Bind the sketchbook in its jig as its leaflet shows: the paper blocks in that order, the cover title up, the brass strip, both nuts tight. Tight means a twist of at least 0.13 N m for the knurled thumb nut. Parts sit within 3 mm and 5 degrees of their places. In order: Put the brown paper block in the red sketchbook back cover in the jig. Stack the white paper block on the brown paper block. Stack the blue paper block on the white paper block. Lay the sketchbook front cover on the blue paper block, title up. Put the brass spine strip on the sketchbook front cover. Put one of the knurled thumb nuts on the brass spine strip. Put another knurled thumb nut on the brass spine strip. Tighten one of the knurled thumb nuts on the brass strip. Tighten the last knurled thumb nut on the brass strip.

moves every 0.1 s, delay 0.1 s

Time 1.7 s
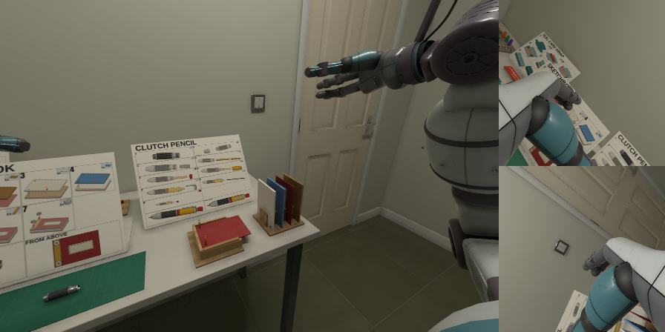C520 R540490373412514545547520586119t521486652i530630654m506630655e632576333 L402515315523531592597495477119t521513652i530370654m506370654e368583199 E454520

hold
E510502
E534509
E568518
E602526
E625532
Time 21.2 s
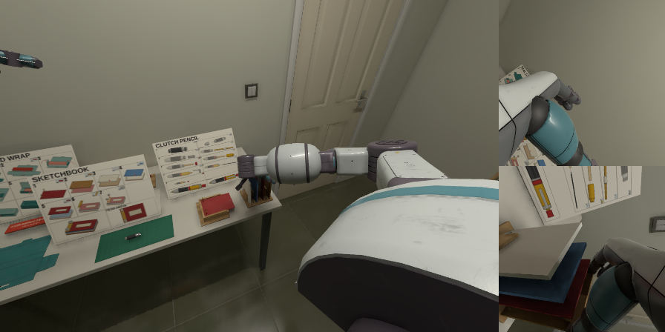C538 R520651429566570527462500592069t522495654i521614655m508554589e600580360 L380516352529530591596495471119t521514652i530370654m506370654e378602246 E458538

Rm500500496
Rm500500496
Ri503469500m500500496
R499497500
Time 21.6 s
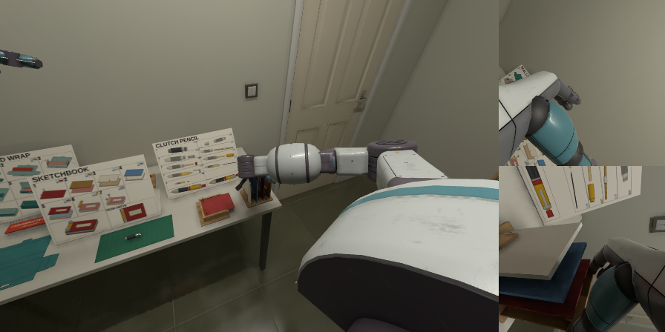C538 R520651429567570527462501592068t521496654i521615655m509554585e600580360 L380516352529530591596495471119t521514652i530370654m506370654e378602246 E458538

R499493500t501529502m500500496
R500485500
R500476501
R500464501499500501500m500501498
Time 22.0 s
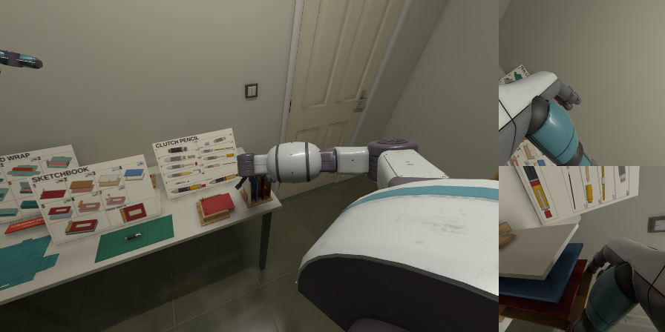C538 R520649429567570527462501592068t522496654i522615655m509554581e601579360 L380516352529530591596495471119t521514652i530370654m506370654e378602246 E458538

R500456500
R501449500499500503500e510476501
R500446500498500504500
R500447500497501507500
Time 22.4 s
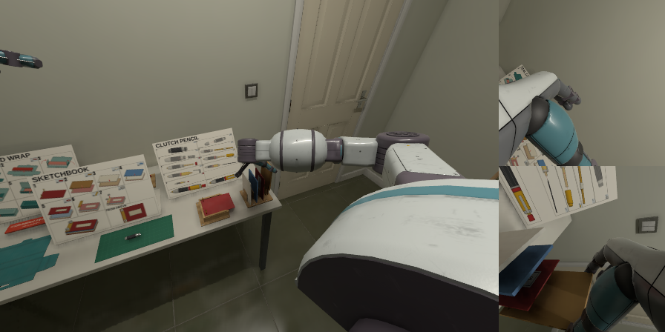C538 R520632429565571527461501592068t522496654i522615655m509555579e604572360 L380516352529530591596495471119t521514652i530370654m506370654e378602246 E458538

R497454499496500509500
R493466497495500512500
R489480495494500514500
R486492494493501516500
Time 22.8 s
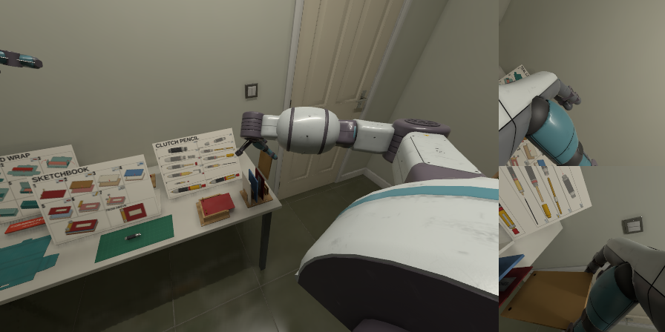C538 R518614429556580523461501592068t522496654i522615655m509555579e608563359 L380516352529530591596495471119t521514652i530370654m506370654e378602246 E458538

R484499494493501518500
R481504492492500519500
R480506491492500519500
R477510490493500519500
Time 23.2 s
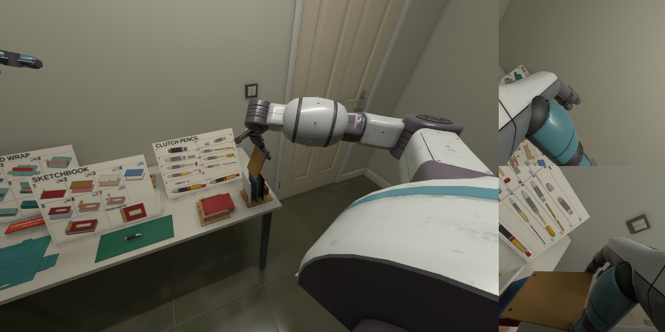C538 R510614425533594513462501592068t522496654i522615655m509555579e612560357 L380516352529530591596495471119t521514652i530370654m506370654e378602246 E458538

R475514489493500519500
R473518488492500519500
R473518488492500520500
R473518488493500520500
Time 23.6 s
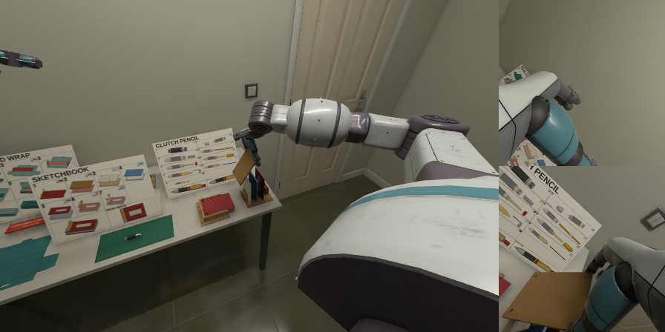C538 R500619420512599504462501592068t522496654i522615655m509555579e613560356 L380516352529530591596495471119t521514652i530370654m506370654e378602246 E458538

R473519488493500520500
R474521488493500519500e502501498
R475524488492500519500
R478528490493500517500
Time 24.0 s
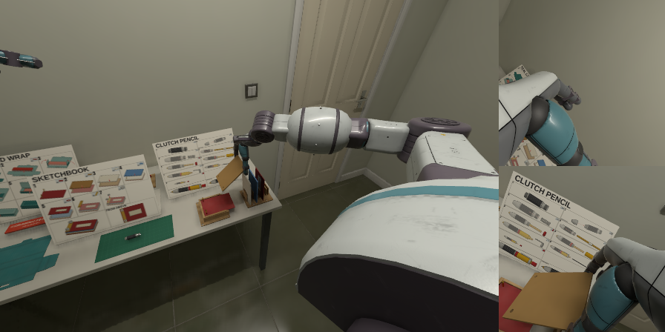C538 R486627414483598492462501592068t521496654i522615655m509555579e615562355 L380516352529530591596495471119t521514652i530370654m506370654e378602246 E458538

R481535491494500516500
R485541494495500515500
R489545495495500514500
R491546496495500512500
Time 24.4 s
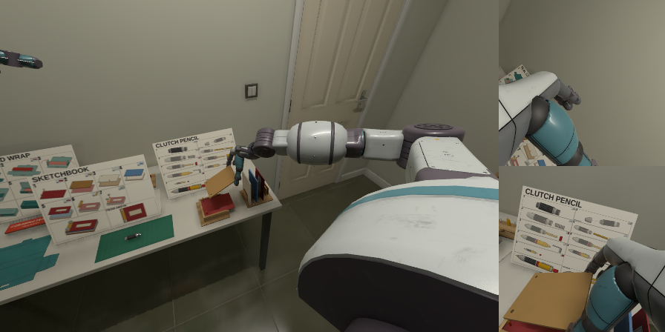C538 R479638411465592485462501592068t521496654i522615655m509555579e614566354 L380516352529530591596495471119t521514652i530370654m506370654e378602246 E458538

R492543496496500511500
R493534496497500509500
R496525497498501506500
R497513499499501503500
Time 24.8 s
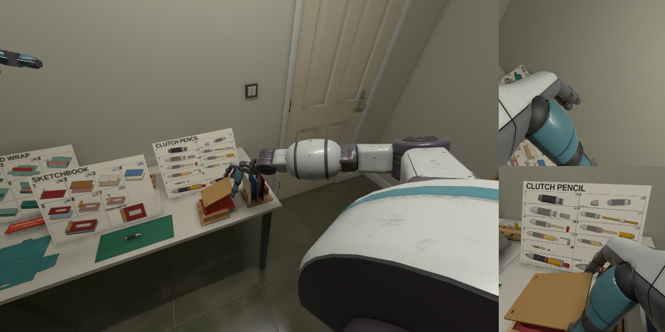C538 R475654409452585479462501592068t521496654i522615655m509555579e612574353 L380516352529531591596495471119t521514652i530370654m506370654e378602246 E458538

R499506500t502528502i502468499
R500501500500500501500
hold
hold
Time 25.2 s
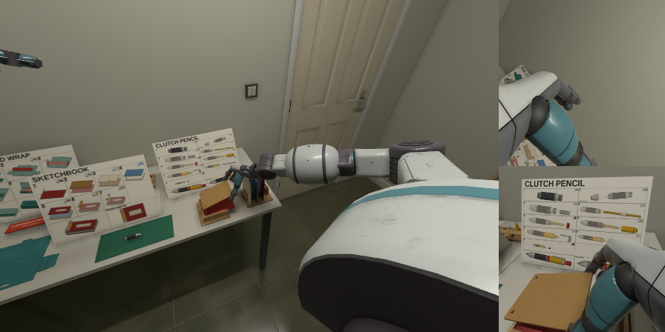C538 R474658409449583479462501593069t522495654i522614655m509555579e612576353 L380516352529530591596495471119t521514652i530370654m506370654e378602246 E458538

R499503500
R499507500499501500500
R499512499
R499513500499501501500
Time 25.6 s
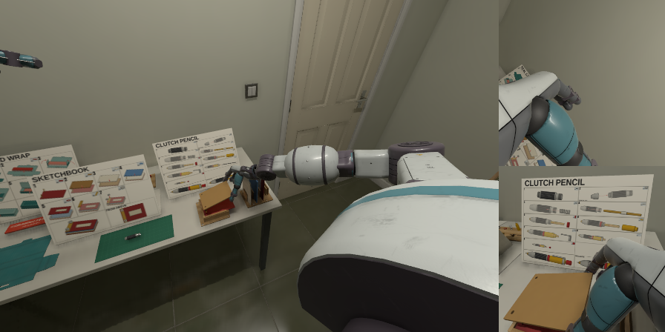C538 R474659409449583478463501593069t522495654i522614655m509555579e611577353 L380516352529530591596495471119t521514652i530370654m506370654e378602246 E458538

R499511500
R500508501
R500506500
R500506499
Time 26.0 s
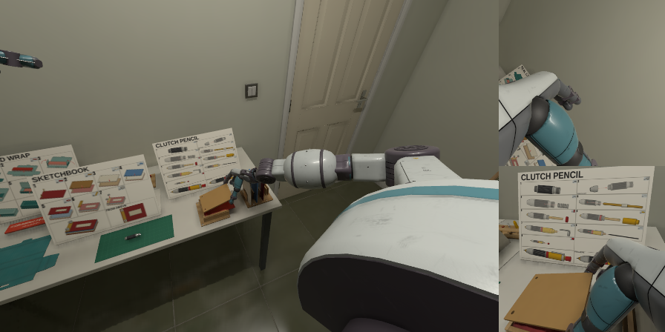C538 R473664409448582478463502593069t522495654i522613655m509555579e610581353 L380516352529530591596495471119t521514652i530370654m506370654e378602246 E458538

hold
R500501500
hold
hold
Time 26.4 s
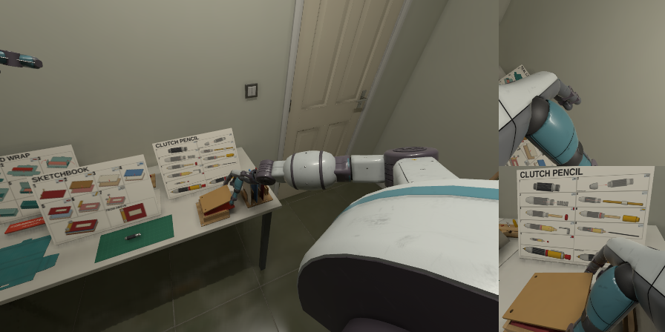C538 R473665409448582478463502593069t522495654i521614655m509555579e610581353 L380516352529530591596495471119t521514652i530370654m506370654e378602246 E458538

hold
R500501500
hold
R500502500
R499502500500499500500
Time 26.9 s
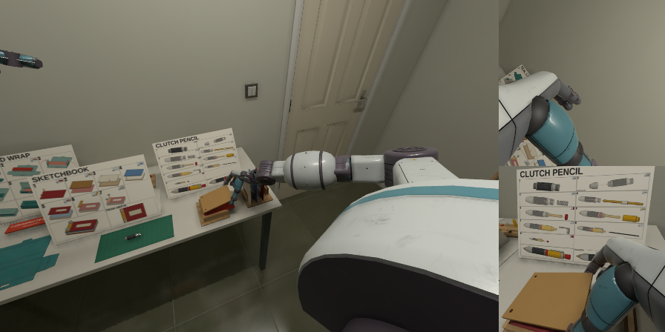C538 R474665409448582478463502593069t522495654i521613655m509555579e610581353 L380516352529530591596495471119t521514652i530370654m506370654e378602246 E458538

hold
hold
hold
hold
R501500500
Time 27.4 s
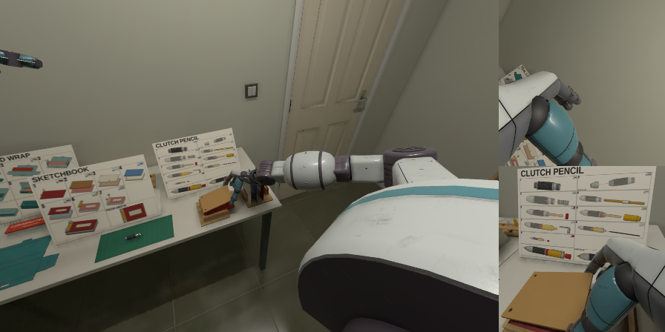C538 R473666409448582478463502593069t522495654i521613655m509555579e610581353 L380516352529530591596495471119t521514652i530370654m506370654e378602246 E458538

hold
hold
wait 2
R500502500500500499500
R500505500501500497500
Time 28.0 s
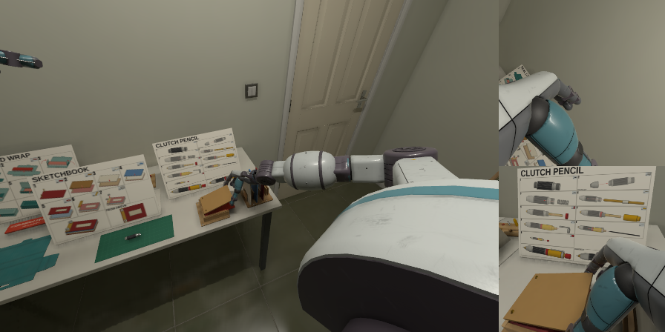C538 R474666409448583478462502593069t522495654i521613655m509555579e610581353 L380516352529530591596495471119t521514652i530370654m506370654e378602246 E458538

R500509500502500495500
R499511499503500494500
R499512499503500493500e493506502
R500512500503500493500
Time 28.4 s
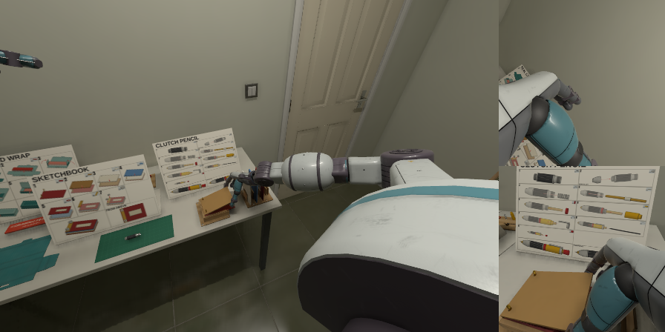C538 R474670409454587480462502593069t522495654i521613655m509555579e608584353 L380516352529530591596495471119t521514652i530370654m506370654e378602246 E458538

R500511500503501493500
R500512500502501493500
R500511500502500494500
R499509500503500494500
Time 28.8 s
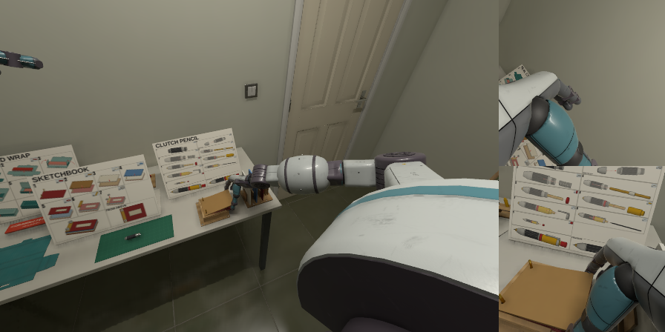C538 R474675409461591483463502593069t522495654i522613655m509555579e606586354 L380516352529531591596495471119t521514652i530370654m506370654e378602246 E458538

R500508500502500495500
R500507499501500496500
hold
hold
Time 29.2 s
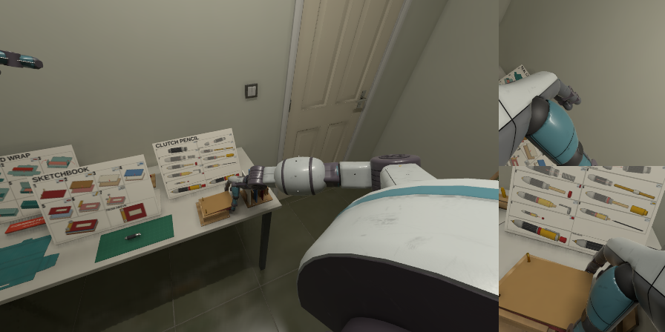C538 R474677410467593486463501593069t522495654i522613655m509555579e604588354 L380516352529530591596495471119t521514652i530370654m506370654e378602246 E458538

R501505499
hold
hold
hold
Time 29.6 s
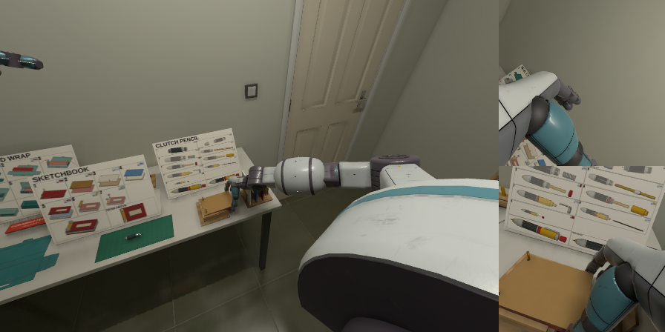C538 R474677410467594486462501593069t522495654i522613655m509555579e604588354 L380516353529530591596495471119t521514652i530370654m506370654e378602246 E458538

Rt500514502i500484501
Rt500499500i500499500
Ri500501500
R500504499
Rt500500501i500499500
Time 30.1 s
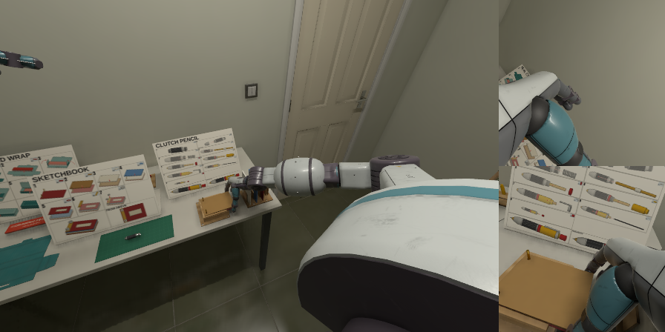C538 R475678409468594486463501593073t522493653i522617654m509555579e604589354 L380516352529531591596495471119t521514652i530370654m506370654e378602246 E458538

Rt500499500i500499500
Rt501496499i500503500m500500501
Rt501495499i500506501m500499506
Rt500494498i500510499m500500507
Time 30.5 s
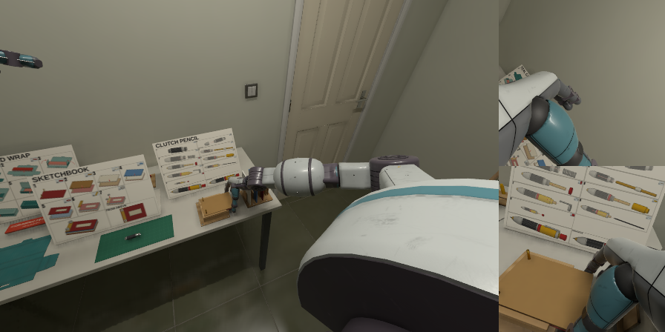C538 R474678409468594485463502593076t522490653i522619654m509555579e603589354 L380516352529530591596495471119t521514652i530370654m506370654e378602246 E458538

Rt500497499i500509498m500500507
Rt499500500m500500507
Rm500500506
Rm500499505
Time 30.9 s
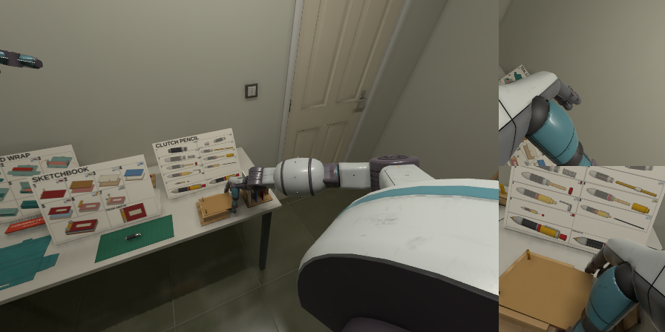C538 R474678409468594485463502593083t522486652i522625654m509555589e603589354 L380516352529530591596495471119t521514652i530370654m506370654e378602246 E458538

Rm500500503
hold
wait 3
R501497500
R503492501
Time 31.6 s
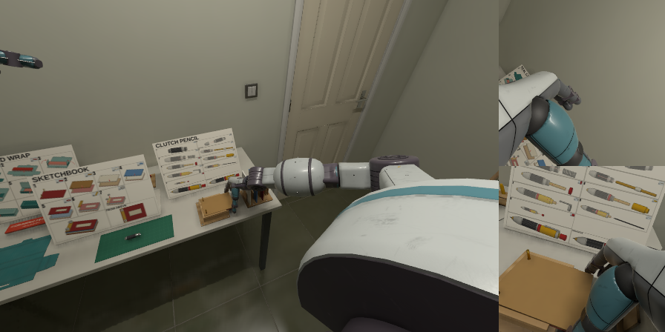C538 R474678409468594485463502593083t521487652i522625654m509555593e603589354 L380516352529530591596495471119t521514652i530370654m506370654e378602246 E458538

R506483503501500499500
R508474503501500498500
R508466503502500495500
R507463503504500490500
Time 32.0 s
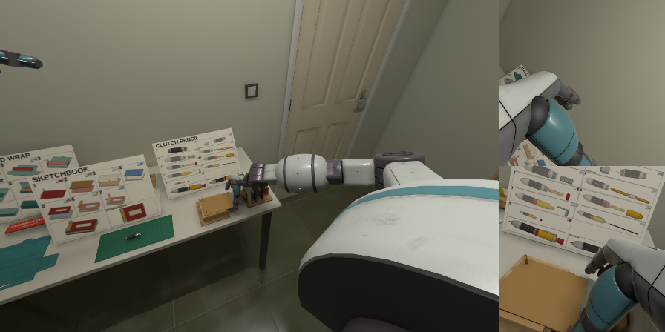C538 R476672410469594486463501593083t521487652i522625654m509555593e606585354 L380516352529530591596495471119t521514652i530370654m506370654e378602246 E458538

R505463502505500486500
R504464501506500483500
R503463501507499481500
R502463501507499480500e483495513
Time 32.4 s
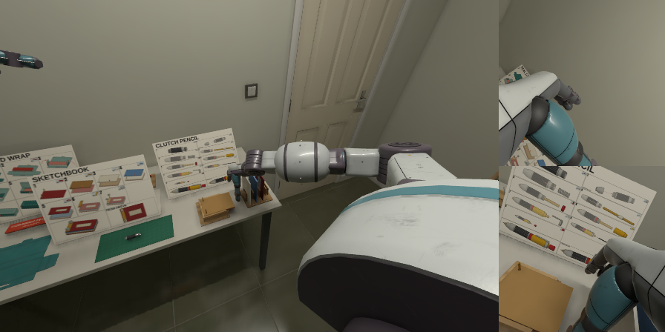C538 R480658411485599493463501593083t521487652i522625654m509555593e606579356 L380516352529530591596495471119t521514652i530370654m506370654e378602246 E458538

R503467502507499480500
R504472502508500480500
R506479503508500480500
R507486505508500480500
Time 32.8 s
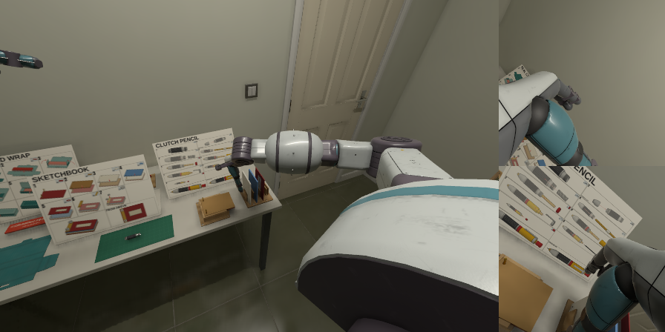C538 R483644412511599504463501593083t521487652i522625654m509555593e599578361 L380516352529530591596495471119t521514652i530370654m506370654e378602246 E458538

R509493506507500480500
R510498506507500480500
R510499506508500480500
R510499506508499480500
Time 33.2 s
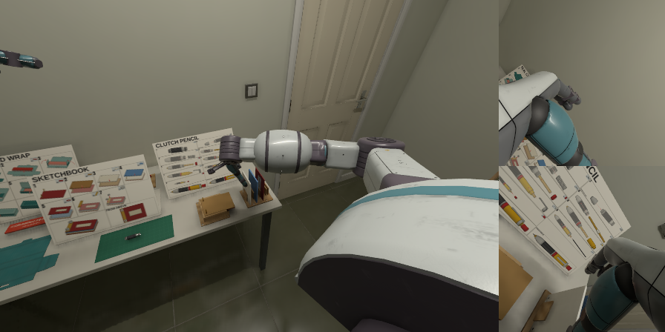C538 R488640415536592514463501593083t521487652i522625654m509555593e592580364 L380516352529530591596495471119t521514652i530370654m506370654e378602246 E458538

R510499506508499480500
R510499506507500481500
R508501505506500484500
R506501504505500488500
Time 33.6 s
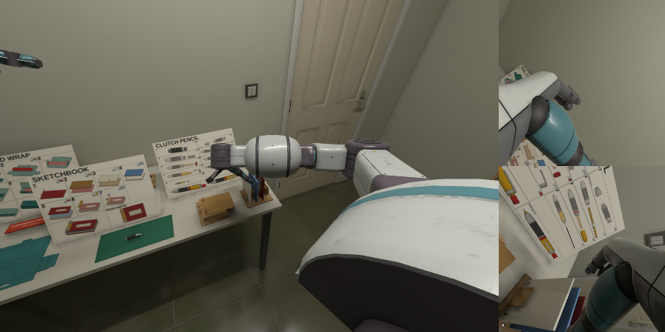C538 R493639418558578523462500592083t521487652i522625654m509555593e585583366 L380516352529530591596495471119t521514652i530370654m506370654e378602246 E458538

R503500502503500493500
hold
hold
hold
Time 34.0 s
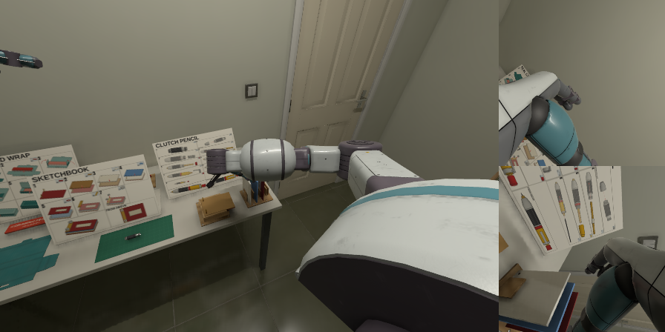C538 R495638419566570527462500593083t521487652i522625654m509555593e582584366 L380516352529530591596495471119t521514652i530370654m506370654e378602246 E458538

hold
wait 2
R501507500
R501513501e500501500
R501521501
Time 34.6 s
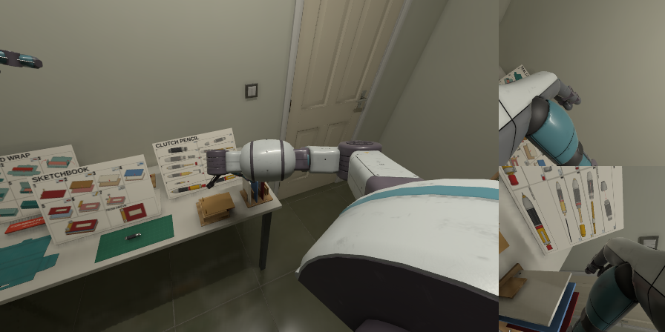C538 R495640419566570527462501593083t521487652i522625654m509555593e582584366 L380516352529530591596495471119t521514652i530370654m506370654e378602246 E458538

R500524501500499500500
R500525500
R500521500
R500516499
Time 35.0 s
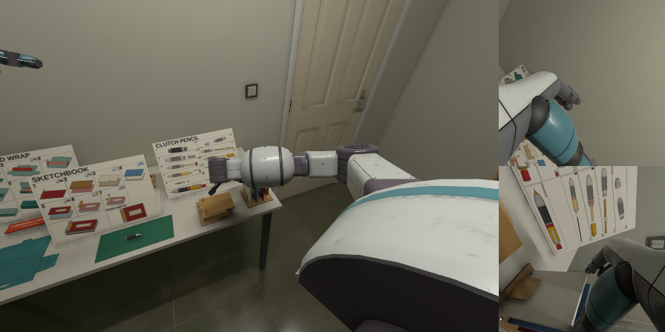C538 R495649419566570527462501592083t521487652i522625654m509555593e581587365 L380516352529530591596495471119t521514652i530370654m506370654e378602246 E458538

R500512499
hold
hold
R500500500
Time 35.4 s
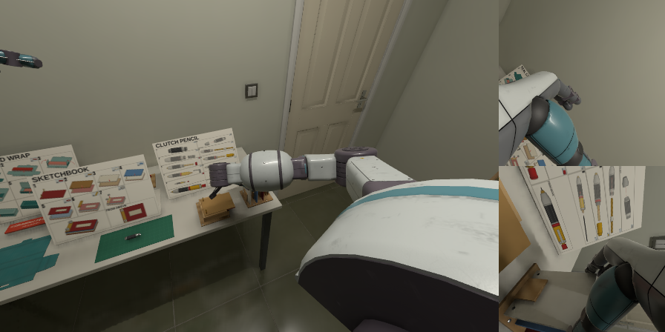C538 R495653419566570527461501592083t521487652i522625654m509555593e580589365 L380516352529530591596495471119t521514652i530370654m506370654e378602246 E458538

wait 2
Rt500503501i499496501
Rt500506501i499493500
Rt500509501i499490500
Rt500511500i500491499
Rt500501501i500502500
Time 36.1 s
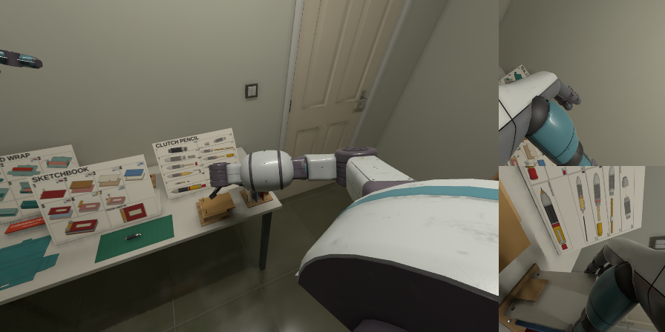C538 R495653419566570527461501592073t522492653i521617655m509555593e581589365 L380516352529530591596495471119t521514652i530370654m506370654e378602246 E458538

Rt500510502i501492502m500500498
Rt500521503i501479503m500499496
Rt501531502i502469501
Ri502470501m500500496
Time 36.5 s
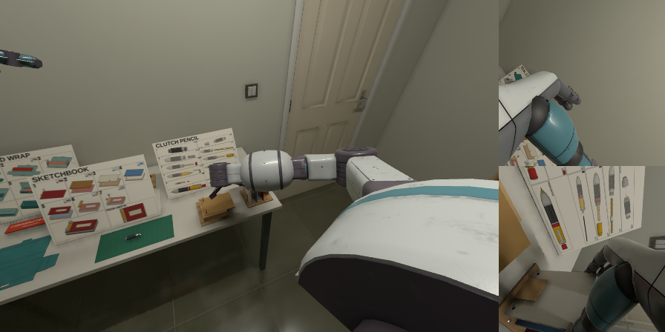C538 R495653419566570527461501592068t522497654i521617655m509554590e580589365 L380516352529530591596495471119t521514652i530370654m506370654e378602246 E458538

Rt500529501i502469500m500500496
Rm500500496
Rm500500496
R500498500
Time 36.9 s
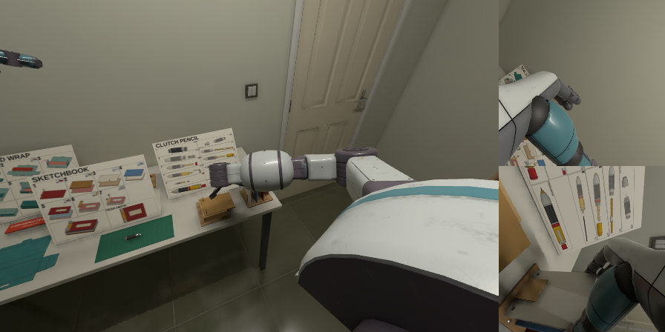C538 R495653419566570527461501592068t522497654i521615655m509554586e581589365 L380516352529530591596495471119t521514652i530370654m506370654e378602246 E458538

R500495500i502472501m500500496
R500488500
R500480500i502471501m500500497
R499471500m500501498e503487504
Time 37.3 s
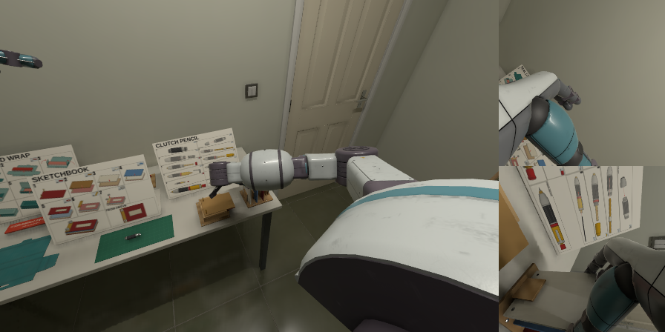C538 R495650419566570527461501592067t521497654i521616655m509554581e581587365 L380516352529530591596495471119t521514652i530370654m506370654e378602246 E458538

R499466499499500502500
R498467499497500506500
R497472497495500510500
R496478497494501514500
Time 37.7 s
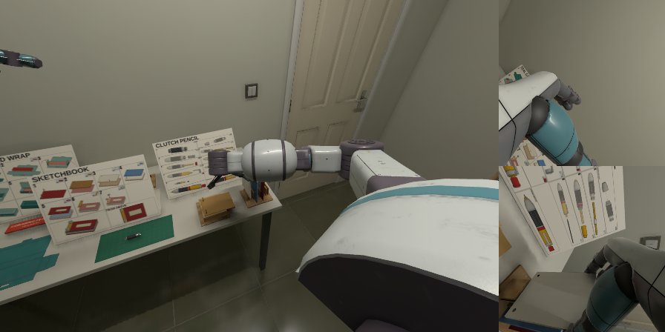C538 R495639419564573526461501592068t521497654i521616655m509555580e583583366 L380516352529530591596495471119t521514652i530370654m506370654e378602246 E458538

R496483497493501516500
R495488497493500518500
R494492496493500519500
R493498496492500519500
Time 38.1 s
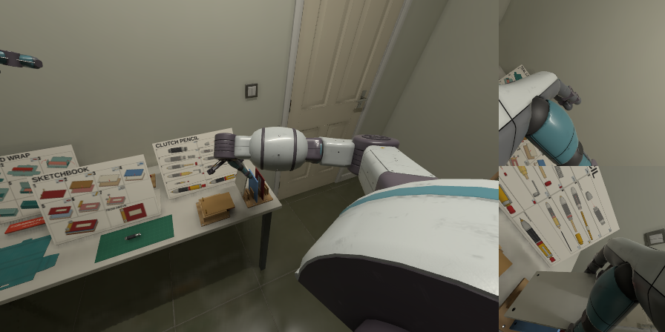C538 R491632417544588518461500592068t521497654i521616655m509555580e593577364 L380516352529530591596495471119t521514652i530370654m506370654e378602246 E458538

R493504496492500519500
R493509496492500519500e522489492
R492513496492500519500e521488492
R492514496492500519500e520491491
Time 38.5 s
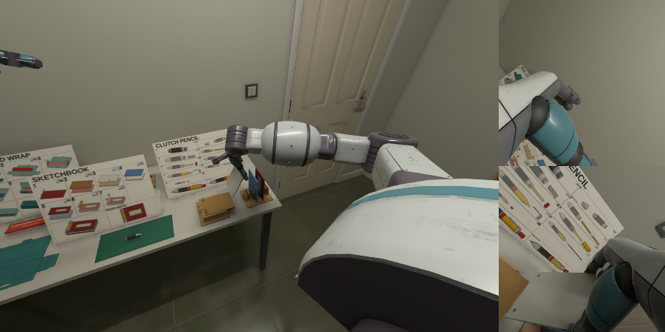C538 R488634415524597509461501592068t521497654i521616655m509555580e599575362 L380516352529530591596495471119t521514652i530370654m506370654e378602246 E458538

R492514496493500519500t502528502m500501499
R493515495493500519500
R493516495492500520500
R493517497492500520500
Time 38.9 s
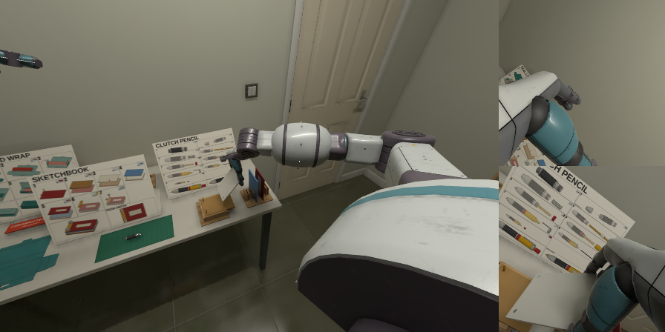C538 R483639413499600499461501592068t521497654i521616655m509556579e606572359 L380516352529530591596495471119t521514652i530370654m506370654e378602246 E458538

R493520497492500519500
R493522497492500519500
R493525497492500520500
R494528497493500520500
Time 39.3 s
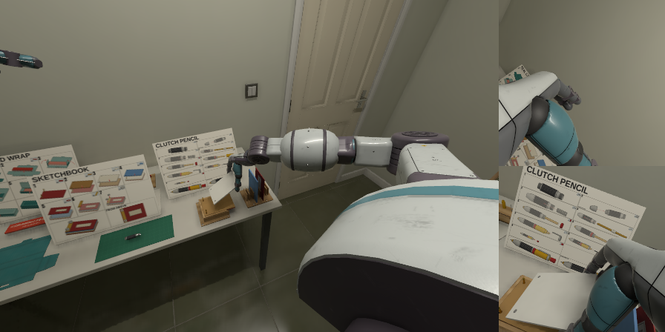C538 R479646411474596488461501592069t521497654i521616655m509556579e611571355 L380516352529530591596495471119t521514652i530370654m506370654e378602246 E458538

R494530497493501519500
R494530498493501518500
R494529498493500517500
R495524498494500515500
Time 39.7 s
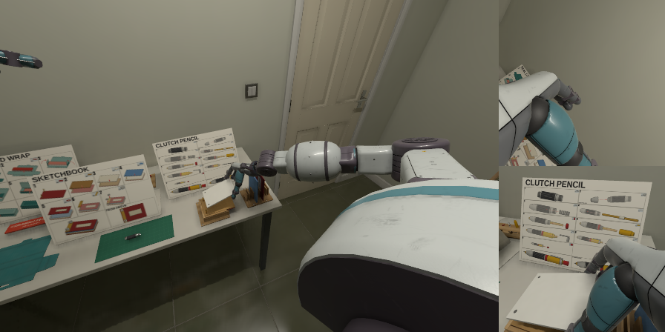C538 R475657409451584478461501592069t521497654i521615655m509556579e612575353 L380516352529530591596495471119t521514652i530370654m506370654e378602246 E458538

R497518499496500511500
R498511499498501507500
hold
hold
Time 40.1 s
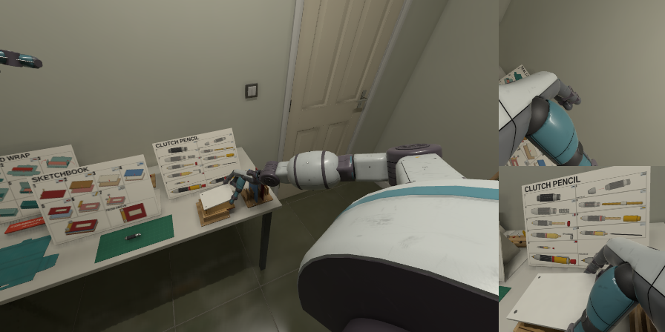C538 R473664408438574474461501592069t521497654i521615655m509556579e611579352 L380516352529530591596495471119t521514652i530370654m506370654e378602246 E458538

hold
hold
R500503501
R500506501
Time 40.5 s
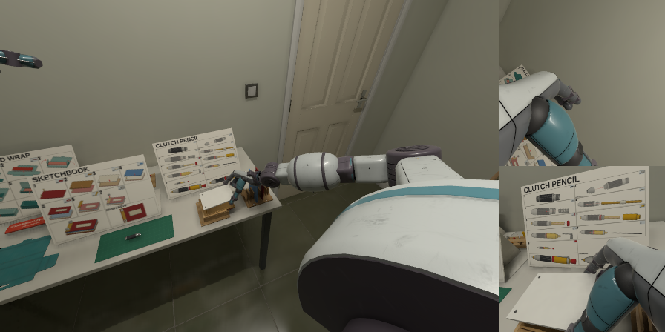C538 R473664408437573474462500592069t521497654i521615655m509556579e611580352 L380516352529530591596495471119t521514652i530370654m506370654e378602246 E458538

R500509500
R500509500500501500500
R500509500
R500508500
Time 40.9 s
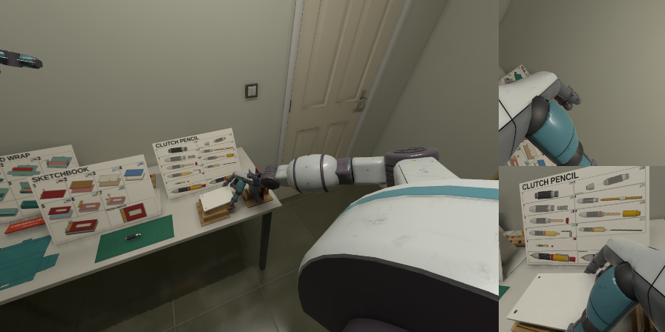C538 R473667408437573474462501593069t521497654i521615655m509556579e611583352 L380516352529530591596495471119t521514652i530370654m506370654e378602246 E458538

R500506500
R500504500
R500502500
hold
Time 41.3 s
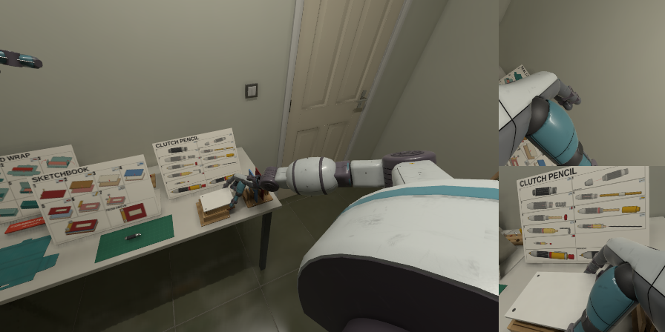C538 R473670408437573474463501593069t521497654i521615655m509556579e610584351 L380516352529530591596495471119t521514652i530370654m506370654e378602246 E458538

hold
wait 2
R501501500
R501502500
hold
